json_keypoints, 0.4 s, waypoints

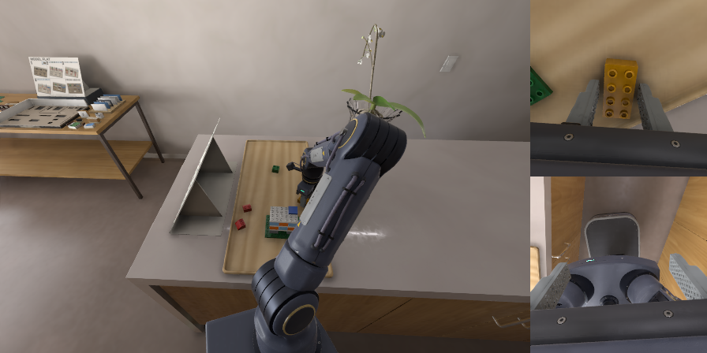R 369 -78 444, 0 0 -100, 0 -100 0, 110. L 284 558 26, 0 -1 -100, 79 61 -1, 42. Base. Head 76 44. Camera -8 81 680, 17 70 -70, 97 -24 0
{"right": {"points": [369.2, -77.4, 564.0, 369.0, -12.6, 443.9, 369.0, -142.6, 444.1]}, "left": {"points": [284.2, 559.3, 146.2, 308.5, 576.9, 26.0, 259.5, 539.4, 26.5]}, "base": [0.0, 0.0, 0.000], "head": [1.326, 0.769]}

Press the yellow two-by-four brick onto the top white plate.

{"right": {"points": [368.8, -77.5, 564.0, 368.7, -12.5, 444.0, 368.7, -142.5, 444.0]}, "left": {"points": [284.6, 558.2, 145.2, 293.2, 564.6, 25.2, 276.0, 551.4, 25.2]}, "base": [0.0, -0.1, 0.000]}
